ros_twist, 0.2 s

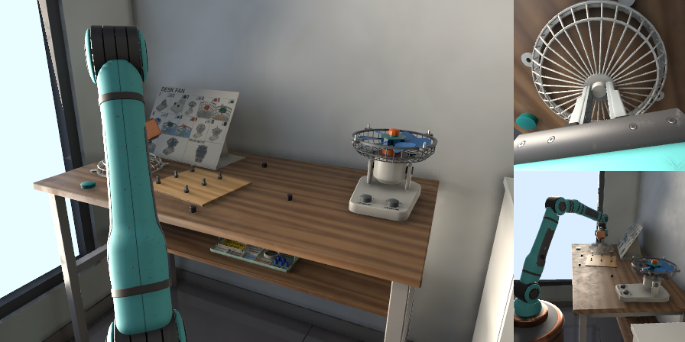R 770 361 54, 0 0 -100, 83 -55 0, 23. Base. Camera -497 -293 441, 94 14 -32, 14 -99 0

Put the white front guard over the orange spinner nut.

twist: {linear: {x: 0.000, y: 0.003, z: 0.190}, angular: {x: 0.00, y: 0.00, z: 0.00}}
gripper: {position: 0.000}
cmd_vel: {linear: {x: 0.000, y: 0.000}, angular: {z: 0.00}}
